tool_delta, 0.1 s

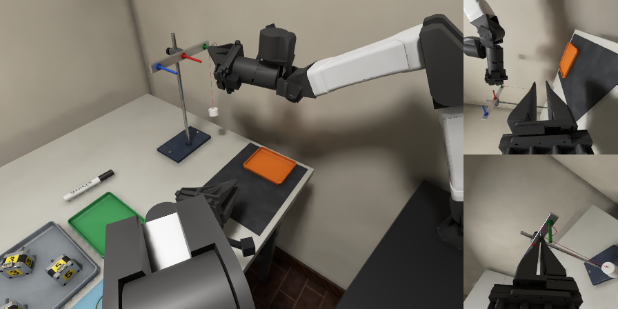R -48 239 655, -89 0 45, 17 93 34, 2. L 8 428 363, 44 3 90, 25 96 -15, 19. Camera 557, 0 67 74, 100 0 0

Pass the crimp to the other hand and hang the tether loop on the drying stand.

R496509501499500500498 L500500500500500500499
